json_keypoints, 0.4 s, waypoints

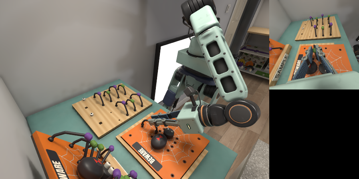R 546 175 75, 28 -77 -58, -94 -34 0, 14. Camera 848 439 486, -50 -66 -57, -80 60 2
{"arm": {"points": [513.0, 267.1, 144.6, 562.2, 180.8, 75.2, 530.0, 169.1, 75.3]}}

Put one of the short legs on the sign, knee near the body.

{"arm": {"points": [513.6, 266.9, 133.9, 560.5, 179.8, 64.5, 533.1, 169.8, 64.6]}}
